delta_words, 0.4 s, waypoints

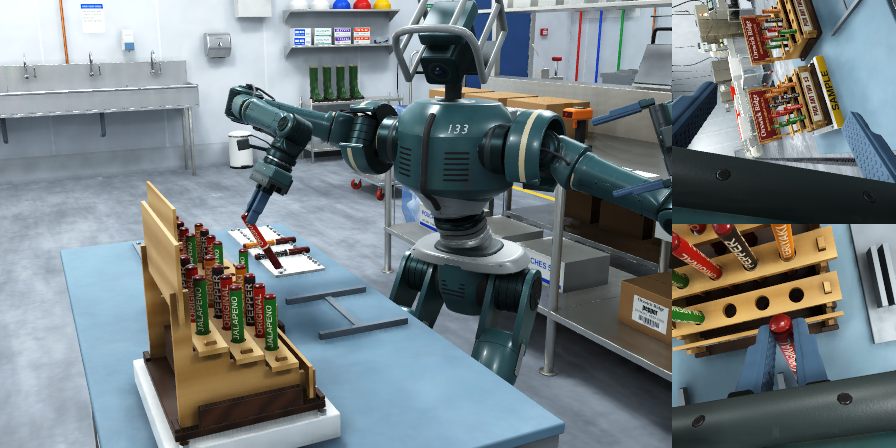R -189 381 1468, -47 86 -21, -40 1 92, 17. L 435 200 1123, -89 34 31, 23 91 -35, 110. Base. Camera 567, 0 26 97, 100 2 0

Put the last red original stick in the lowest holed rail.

R left 9 up 44 near 87 tipnear 10 tipleft 23 close 4 L right 0 B500500500
